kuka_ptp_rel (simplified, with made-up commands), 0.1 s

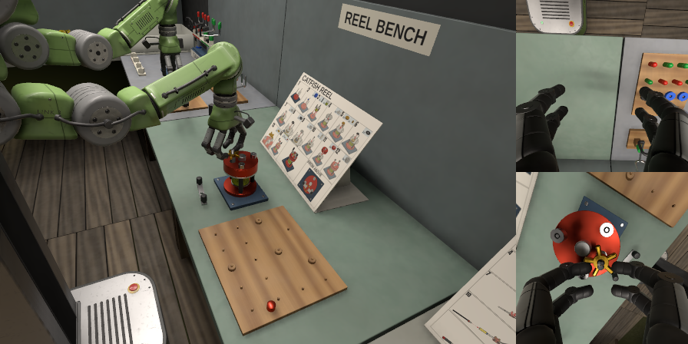R joints -18 -15 74 47 130 134 -61, 484 -63 129, 0 0 -100, -87 -49 0, 24, tips 19 -20 130, 18 20 130, -18 20 131, -18 -20 131. L joints 29 -13 78 53 109 161 -10, 446 401 203, 0 0 -100, -1 100 0, 108, tips 18 62 147, 18 -62 146, -18 -62 147, -18 62 147. Torso joints 785. Base. Camera 229 -758 588, 38 73 -57, 90 -43 6

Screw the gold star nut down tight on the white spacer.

R: PTP_REL {A1 0.05, A2 2.38, A3 -2.81, A4 0.97, A5 -1.00, A6 1.31, A7 11.55}
R: GRIP(24.6)
